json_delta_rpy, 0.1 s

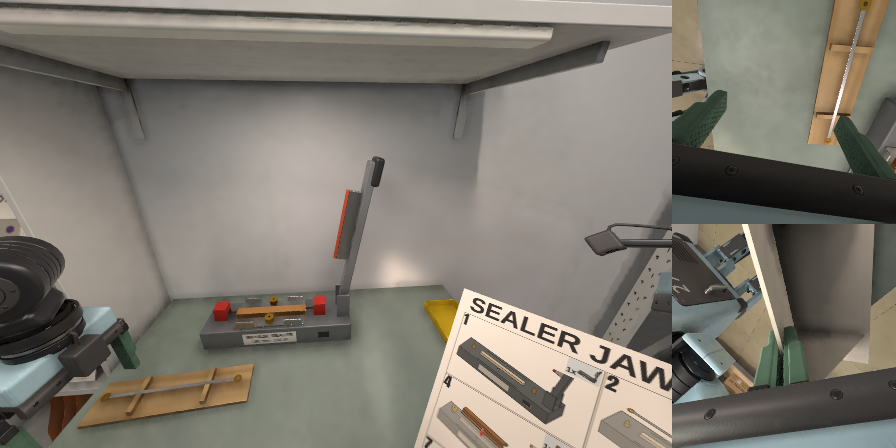R 352 -312 281, -41 28 -87, 72 -49 -50, 3. L 361 358 164, 1 -1 -100, 100 8 1, 110. Base. Head 5 22. Camera 197 8 510, 92 8 -38, 9 -100 0

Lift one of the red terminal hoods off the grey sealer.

{"right": {"grip": 0.00}, "base": {"forward": 0.5, "left": 0.3, "turn_left": -0.7}}
